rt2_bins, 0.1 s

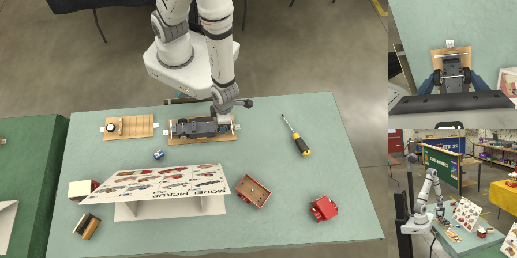R 215 315 67, 0 1 -100, 82 57 1, 80. Base. Camera 578 462 892, -31 -25 -92, -52 85 -6

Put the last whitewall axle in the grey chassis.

0 128 128 123 128 128 128 73 128 128 128
